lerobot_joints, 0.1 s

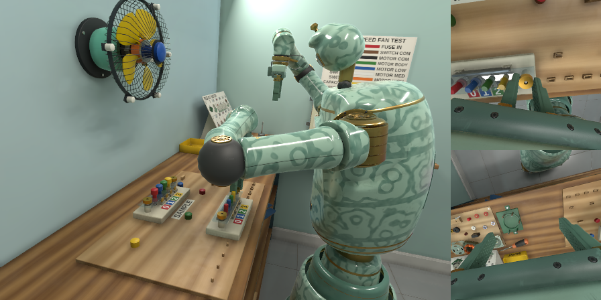R joints 148 60 -86 125 -101 141 -162, 333 -251 322, 0 0 -100, 0 100 0, 110. L joints 96 37 -84 129 125 -117 -69, 397 121 71, 0 0 -100, -33 -94 0, 23. Torso joints 211. Base. Camera 250 873 426, 23 -93 -30, -96 -26 6
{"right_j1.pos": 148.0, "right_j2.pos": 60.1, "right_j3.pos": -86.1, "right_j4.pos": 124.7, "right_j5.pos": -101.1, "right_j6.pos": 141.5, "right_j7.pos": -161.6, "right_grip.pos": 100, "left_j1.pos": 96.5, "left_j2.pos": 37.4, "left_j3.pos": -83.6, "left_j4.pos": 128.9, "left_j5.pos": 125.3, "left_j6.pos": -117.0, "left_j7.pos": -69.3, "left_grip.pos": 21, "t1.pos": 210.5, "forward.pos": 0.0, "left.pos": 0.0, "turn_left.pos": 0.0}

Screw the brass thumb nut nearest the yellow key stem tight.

{"right_j1.pos": 148.0, "right_j2.pos": 60.2, "right_j3.pos": -86.1, "right_j4.pos": 124.7, "right_j5.pos": -101.1, "right_j6.pos": 141.4, "right_j7.pos": -161.6, "right_grip.pos": 100, "left_j1.pos": 95.1, "left_j2.pos": 37.2, "left_j3.pos": -82.0, "left_j4.pos": 128.8, "left_j5.pos": 125.9, "left_j6.pos": -118.7, "left_j7.pos": -79.0, "left_grip.pos": 0, "t1.pos": 210.6, "forward.pos": 0.0, "left.pos": 0.1, "turn_left.pos": 0.0}
